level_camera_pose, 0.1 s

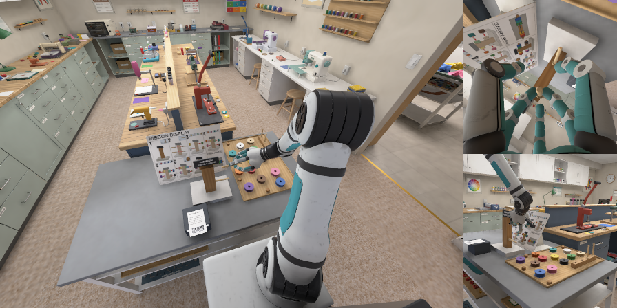R 27 623 545, -79 60 15, -32 -18 -93, 57, tips 0 -53 147, 50 -17 147, 7 9 147, -26 36 147, -11 -3 148. Base. Camera 844, 0 71 70, 100 0 0
R507656386421560515468482407057t500500500i500500500m500500500r500500500l500500500 B500500500

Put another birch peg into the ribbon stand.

R505655385419558514468478408053m495496497l505503497
